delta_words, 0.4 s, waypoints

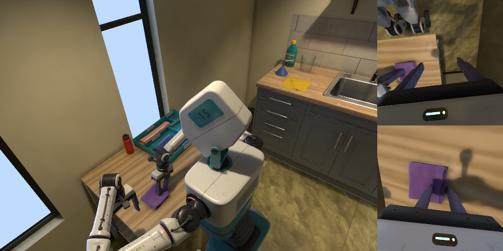R -233 1113 810, -14 98 -17, 62 22 76, 47. L -344 941 547, 0 100 0, -63 0 -78, 110. Base. Camera 1132, -4 62 79, 100 7 0

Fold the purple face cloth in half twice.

R left 2 down 1 near 4 tipnear 2 tipleft 1 close 16 L right 0 B500500500
